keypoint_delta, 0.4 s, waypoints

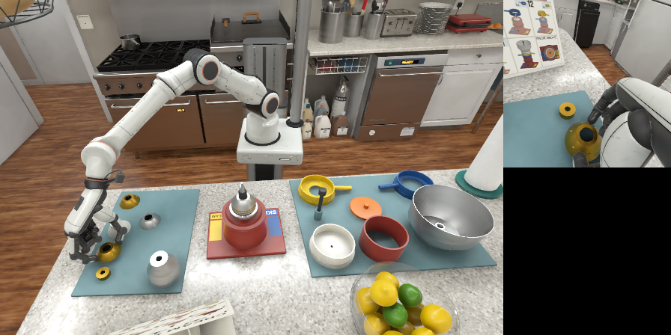R -454 707 474, 27 94 -21, -65 2 -76, 35, tips 22 27 164, 22 105 164, 9 62 100, -14 58 88, -31 57 80. Base. Camera 1653, -2 64 77, 100 3 0

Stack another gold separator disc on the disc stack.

R531433506491501488510501510t501512496i502488495m500501497r500500497l501500498 B500500500
